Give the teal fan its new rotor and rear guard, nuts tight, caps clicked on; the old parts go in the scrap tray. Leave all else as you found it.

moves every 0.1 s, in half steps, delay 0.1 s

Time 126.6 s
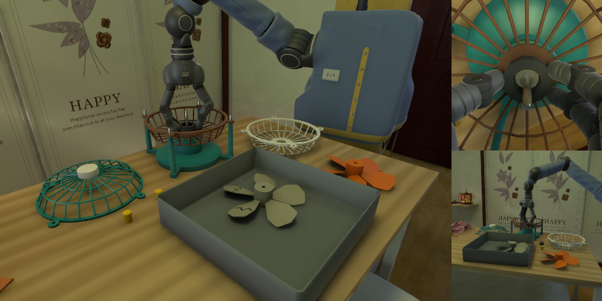C526 R472567441500600500401500487045t500464676i515531678m485533678e462450546

Rt500495500i500508500m500506500
hold
hold
R503496500500504500500t500499500
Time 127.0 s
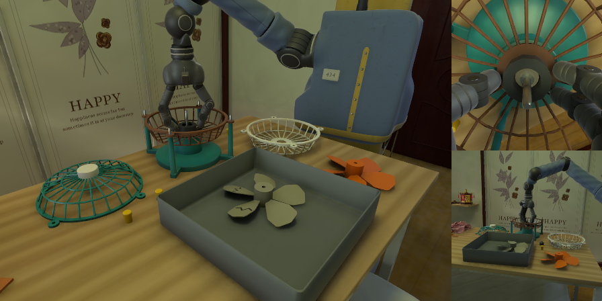C526 R472567441500600500401500488056t500460676i515538678m485538678e462450546

R504496499500524500500
R504496499501548502500e483524498
R503498500501574502500
R503498500498592501500
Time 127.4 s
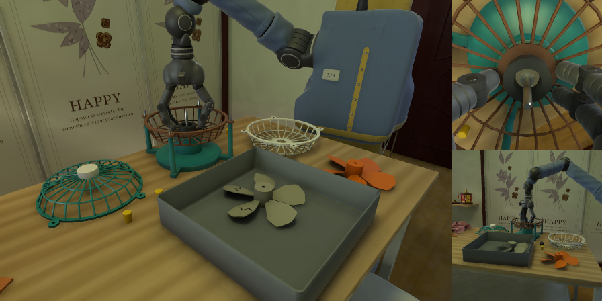C526 R472567441500600500400500505058t500459676i515540678m485539678e461452546

R503498500498600501500
R503496500500602500500
R503498500500602500500
R502496499501602502500e490518498
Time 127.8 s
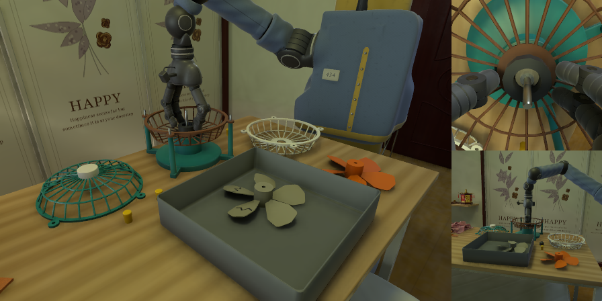C526 R472567441500600500426500567058t500459676i515540678m485539678e457457546

R501498502501602502500
R503496500500600500500
R503498500498600501500e488520502
R501496502498602501500
